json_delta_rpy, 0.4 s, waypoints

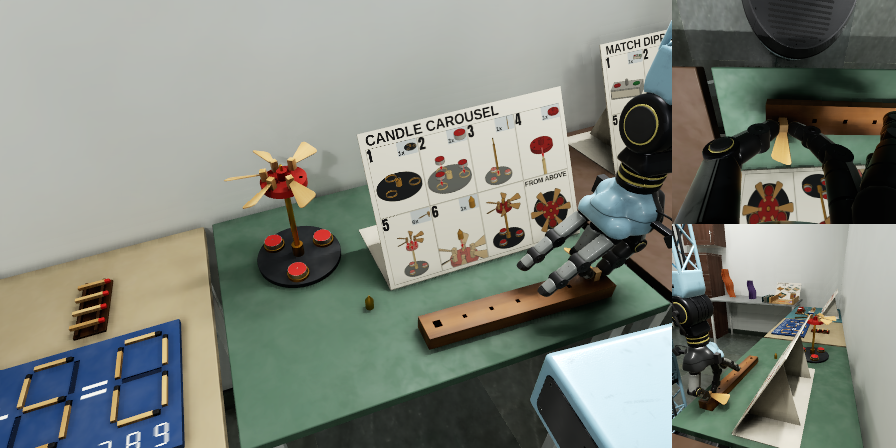R 439 -82 58, 0 6 -100, -5 100 6, 9, tips 0 -18 176, 30 124 157, 0 14 179, -30 125 157. Camera -7 419 653, 76 -9 -64, -20 -97 -10

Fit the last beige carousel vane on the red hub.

{"arm": {"position": {"x": 0.2, "y": 0.6, "z": 9.4}, "rotation": {"roll": -0.4, "pitch": 0.2, "yaw": 0.1}, "grip": 0.00, "thumb": {"thumb_x": 0.0, "thumb_y": 8.7, "thumb_z": -4.0}, "index": {"index_x": 0.0, "index_y": -9.7, "index_z": 8.1}, "middle": {"middle_x": 0.0, "middle_y": -13.5, "middle_z": -7.0}, "ring": {"ring_x": 0.0, "ring_y": -9.5, "ring_z": 8.1}}}
